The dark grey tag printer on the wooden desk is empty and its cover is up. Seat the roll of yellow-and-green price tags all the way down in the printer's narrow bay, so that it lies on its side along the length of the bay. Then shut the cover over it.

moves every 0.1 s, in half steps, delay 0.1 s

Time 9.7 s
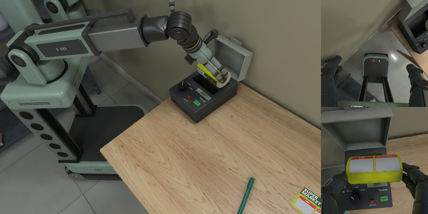C550 R514656417533591523557500418102t500440647i512559647m488559647e470605410 L489624484501600500491500400126t500575645i512426647m488426647e467574491

R490514527
hold
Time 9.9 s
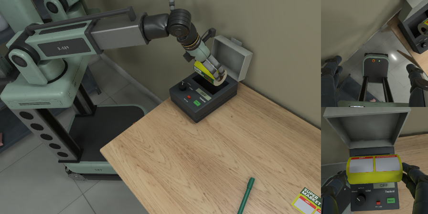C550 R513658420531592523559500419102t500440647i512559647m488559647e470606412 L489624484501600500491500400126t500575645i512426647m488426647e467574491

hold
hold
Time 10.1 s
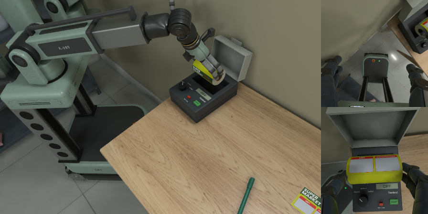C550 R513659421530593523560500420102t500440647i512559647m488559647e470607413 L489624484501600500492500400126t500575645i512426647m488426647e467574491

R505506504495502506500
R511516506490502510500
